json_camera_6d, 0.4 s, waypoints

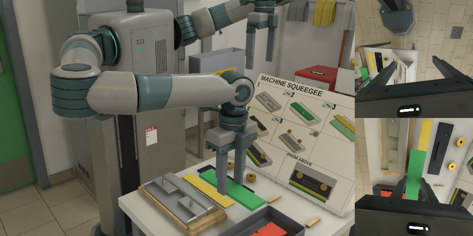R 135 171 856, 2 92 39, 80 -25 55, 47. L 285 -196 1162, 2 92 39, 66 -31 68, 128. Base. Camera 579, -2 -92 -39
{"right": {"position": [0.135, 0.171, 0.856], "rotation": [-0.602, -0.296, 0.742, 0.798, -0.252, 0.547], "gripper": 0.047}, "left": {"position": [0.285, -0.196, 1.162], "rotation": [-0.747, -0.249, 0.616, 0.664, -0.306, 0.682], "gripper": 0.128}, "base": [0.000, 0.000, 0.000]}

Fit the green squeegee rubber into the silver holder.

{"right": {"position": [-0.003, 0.173, 0.863], "rotation": [-0.601, -0.306, 0.739, 0.799, -0.250, 0.547], "gripper": 0.037}, "left": {"position": [0.285, -0.196, 1.162], "rotation": [-0.747, -0.249, 0.616, 0.664, -0.307, 0.682], "gripper": 0.128}, "base": [0.000, 0.000, 0.000]}
